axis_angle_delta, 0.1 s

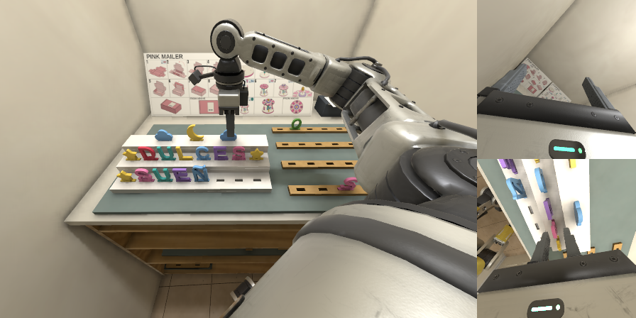R 427 -274 176, 0 1 -100, 79 -61 0, 28. L 458 83 763, 83 -54 -14, -38 -74 56, 110. Base. Head -38 44. Camera 105 -51 433, 57 -44 -69, -62 -79 0

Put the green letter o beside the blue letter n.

right position: 0.3 -6.4 -0.7; rotation: -0.99 -0.10 -0.14 0.3
left position: 0.0 0.0 0.0
base: 0.0 0.0 0.0
